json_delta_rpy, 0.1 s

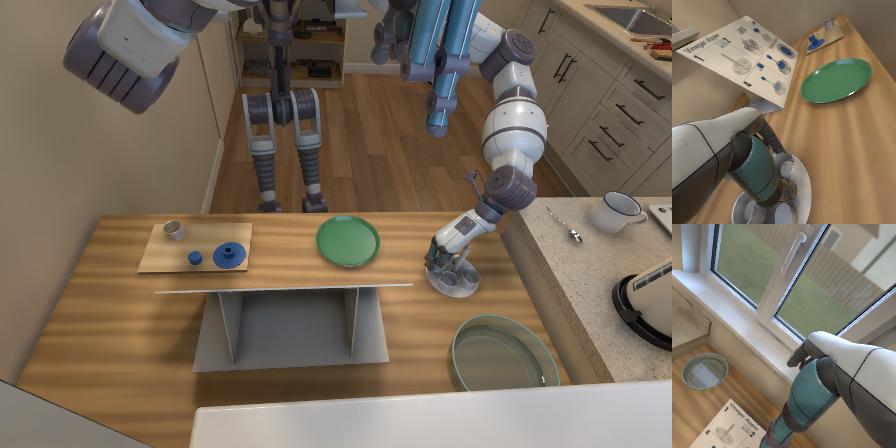R 766 5 601, 0 0 -100, 100 0 0, 83, tips 21 -14 152, 22 125 154, 9 55 93. L 655 287 31, 1 0 -100, -32 95 0, 28, tips 21 -25 153, 22 -89 155, 9 -56 79. Base. Camera 1060 -165 761, -61 23 -76, 28 96 6

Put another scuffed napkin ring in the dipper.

{"left": {"position": {"x": 0.0, "y": 0.0, "z": 4.5}, "grip": 0.33, "thumb": {"thumb_x": 0.0, "thumb_y": 3.2, "thumb_z": 0.0}, "index": {"index_x": -0.1, "index_y": -3.7, "index_z": -0.5}, "middle": {"middle_x": 0.0, "middle_y": 0.0, "middle_z": 3.0}}}
